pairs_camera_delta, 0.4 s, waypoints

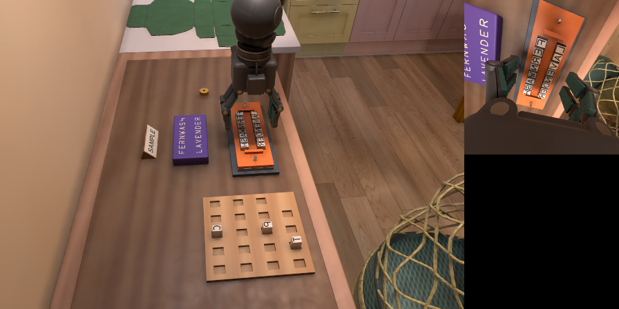R 39 -79 776, -1 71 70, 99 -6 8, 85. Camera 555, 1 -71 -70

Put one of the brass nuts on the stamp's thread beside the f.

position x=-20 y=-50 z=+45 rotation rx=+0.2 ry=-17.0 rz=-16.6 grip=-41
